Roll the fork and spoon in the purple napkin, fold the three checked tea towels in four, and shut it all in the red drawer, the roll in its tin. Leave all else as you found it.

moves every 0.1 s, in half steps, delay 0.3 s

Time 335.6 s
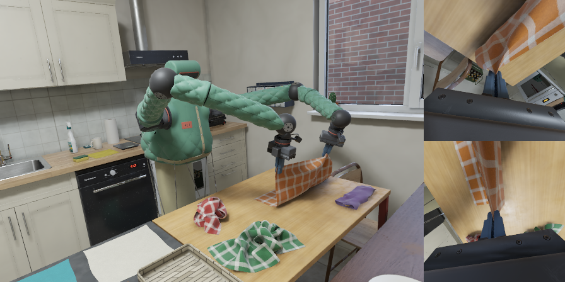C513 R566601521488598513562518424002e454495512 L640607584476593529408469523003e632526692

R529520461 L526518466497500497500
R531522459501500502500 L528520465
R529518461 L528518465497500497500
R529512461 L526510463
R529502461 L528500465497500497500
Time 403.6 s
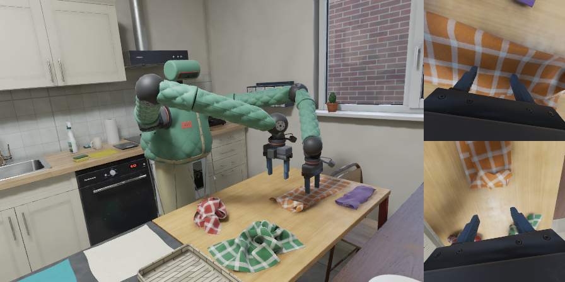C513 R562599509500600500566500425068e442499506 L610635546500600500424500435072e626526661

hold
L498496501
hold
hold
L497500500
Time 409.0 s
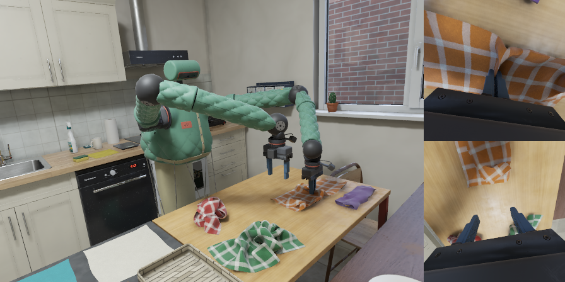C513 R562599509500600500566500425068e442500506 L610639546500600500424500435003e626529660

L497480503
L497474503
L496470501
L497468500
L498464501
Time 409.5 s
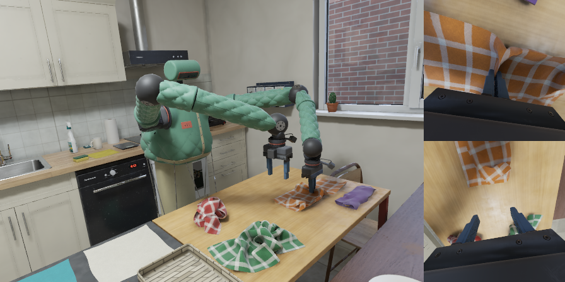C513 R562599509500600500566500425068e442499506 L610636546500600500424500435003e626528661

L497448500e495486491
L496432498e493474492
L496422498e493474492
L494424500e495480494
L494424500501502502500e495482494
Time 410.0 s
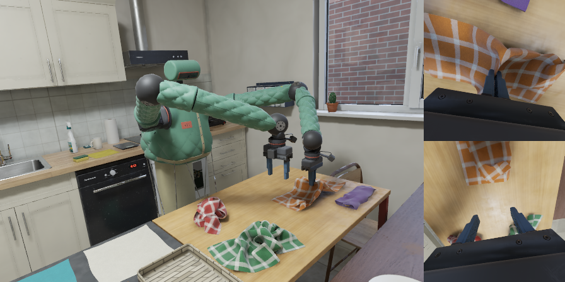C513 R562599509500600500566500425068e442500506 L610626546500600500424500435003e626524663

L496424498e493480492
L496424498e493482492
L494424500500502500500e492480491
L496426498e492480491
L496424498e491478489
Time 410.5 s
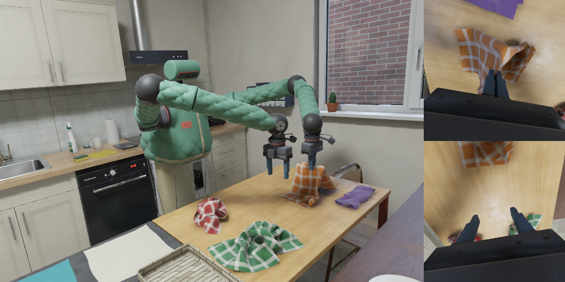C513 R562599509500600500566500425068e442499506 L609606545499600500424500435003e625514666

L496422498
L494426500502502499500
L496436501
L497448500
L497458500e492492485
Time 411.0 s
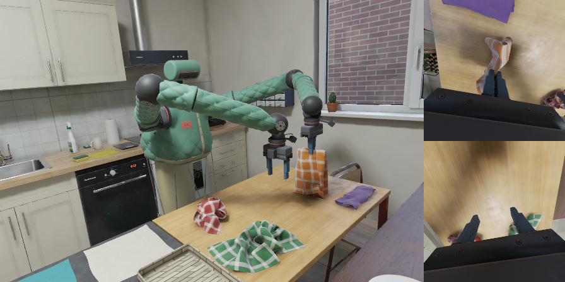C513 R562599509500600500566500425068e442500506 L609586545499600500423500436003e624505669

L497470500e494494484
L497482500
hold
hold
hold
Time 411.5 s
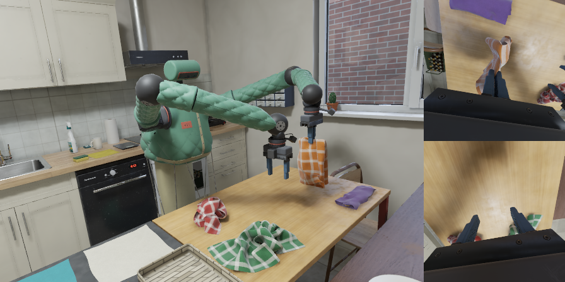C513 R562599509500600500566500425068e442500506 L609576545500600501423500437003e622500670

hold
hold
L496496501
L493496501
hold
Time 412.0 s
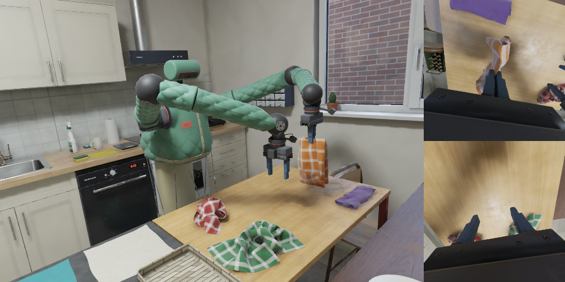C513 R562599509500600500566500425068e442499506 L609575545500600501423500437003e622500670

hold
hold
hold
hold
hold
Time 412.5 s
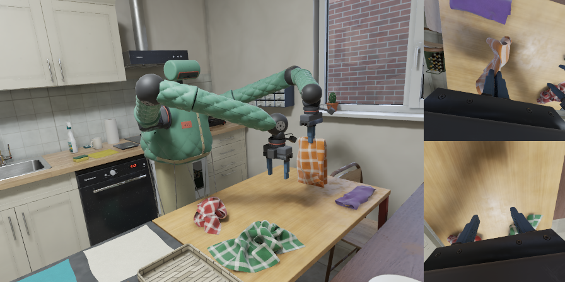C513 R562599509500600500566500425068e442499506 L608575545500600501423500437003e622500670

hold
hold
hold
hold
hold
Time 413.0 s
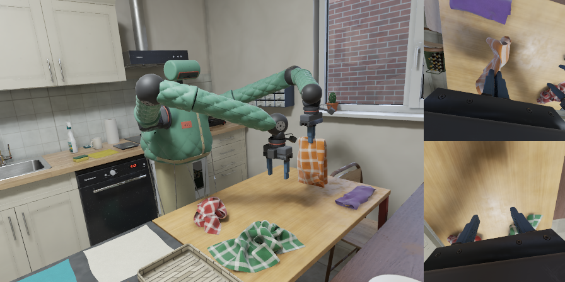C513 R562599509500600500566500425068e442499506 L608575545500600501423500437003e622500670

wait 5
L497496503500502500500
L497496508500508500500
L498498515500512500500
L499498523500516500500
L498498528500522500500
